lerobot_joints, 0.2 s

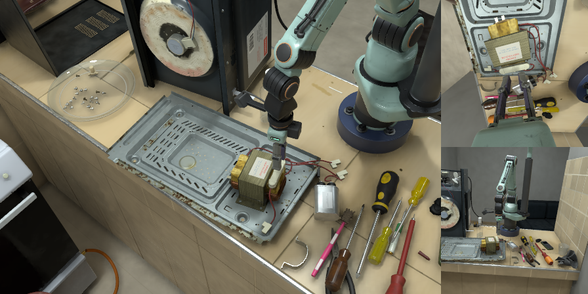R joints -39 22 -8 126 -4 32 61, 257 164 134, 0 0 -100, -46 -89 0, 16. Camera 364 733 873, 1 -64 -77, -99 9 -8
{"j1.pos": -38.9, "j2.pos": 22.1, "j3.pos": -8.0, "j4.pos": 126.0, "j5.pos": -3.6, "j6.pos": 32.0, "j7.pos": 61.1, "grip.pos": 18}

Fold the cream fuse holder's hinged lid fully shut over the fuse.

{"j1.pos": -39.1, "j2.pos": 15.3, "j3.pos": -7.9, "j4.pos": 123.8, "j5.pos": -2.9, "j6.pos": 41.0, "j7.pos": 61.3, "grip.pos": 61}
